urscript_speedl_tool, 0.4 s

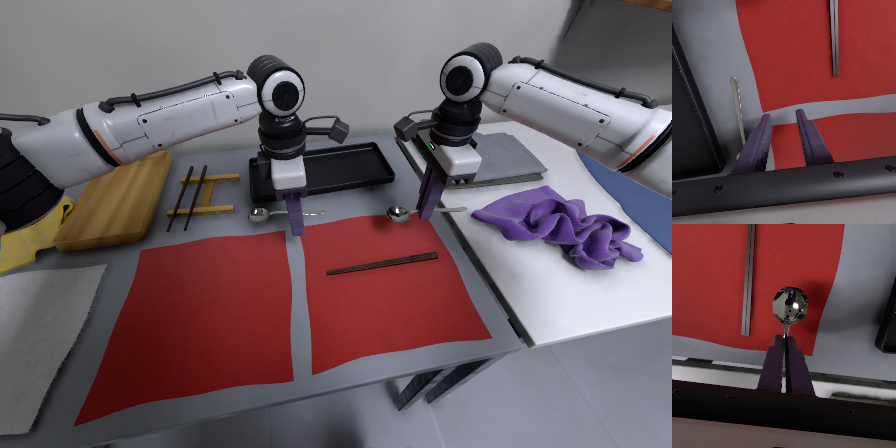R 179 396 394, 0 100 1, -18 -1 98, 6. L -78 404 370, 0 100 0, 18 0 -98, 36. Base. Head 0 48. Camera 467, 0 74 67, 100 0 0

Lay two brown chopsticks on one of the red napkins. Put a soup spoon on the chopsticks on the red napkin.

speedl(in_tool([0.159, -0.076, 0.029, 0.00, 0.00, 0.00]), a=5) # right
rq_move(246) # right
speedl(in_tool([0.000, 0.000, 0.000, 0.00, 0.00, 0.00]), a=5) # left
rq_move(184) # left
set_base([0.000, 0.000, 0.000])
set_head([0.00, 0.00])
